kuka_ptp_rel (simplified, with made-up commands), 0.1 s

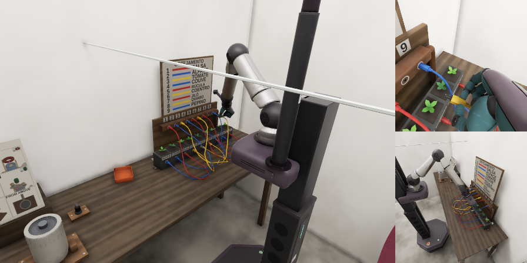R joints 16 54 -17 91 -72 8 142, 596 -320 229, 40 9 -91, 7 -100 -6, 2, tips 18 35 106, 18 58 107, 7 45 62, -10 43 56, -22 42 51. Torso joints 830. Base. Camera -361 864 834, 64 -64 -43, -70 -72 3

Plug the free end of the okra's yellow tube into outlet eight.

PTP_REL {A1 0.38, A2 2.42, A3 1.73, A4 -3.98, A5 1.92, A6 2.52, A7 -1.52}
GRIP(0.0)
SET_thumb({thumb_x 0.0, thumb_y 1.0, thumb_z -1.0})
SET_index({index_x 0.3, index_y -0.5, index_z -1.0})
